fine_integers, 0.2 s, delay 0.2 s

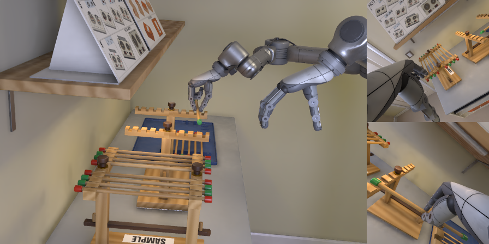R 739 -117 320, 4 0 -100, 100 2 4, 0, tips 17 39 134, 18 60 136, 7 47 72, -11 45 64. L 519 431 459, 0 0 -100, -100 0 0, 104, tips 9 10 133, 25 -112 135, 6 -113 135, -11 -113 131. Base. Camera 734 1394 755, 3 -95 -31, -100 -6 6
73907,-11674,32047,21796,22261,440,0,1660,3875,13421,1772,6033,13562,697,4736,7225,-1088,4462,6400,51947,43119,45946,22192,-22186,-37,10370,877,989,13310,2490,-11246,13485,649,-11256,13531,-1139,-11328,13127,0,0,0

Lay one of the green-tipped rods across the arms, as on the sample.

77387,-7442,30360,22017,22291,19,0,1860,4475,13221,1872,5534,13362,691,4729,7205,-1086,4464,6392,51947,43142,46039,22193,-22190,-3,10370,877,990,13310,2490,-11246,13485,649,-11256,13531,-1139,-11328,13127,11,-12,1
